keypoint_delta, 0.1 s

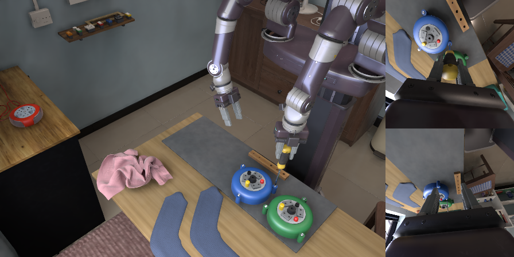R 162 810 960, 31 89 -33, 74 -1 67, 52. L 305 761 723, -1 100 0, 100 1 -6, 32. Base. Camera 976, 0 67 75, 100 0 0

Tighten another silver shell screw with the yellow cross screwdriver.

R500500500 L499503501477499483523500515 B500500500
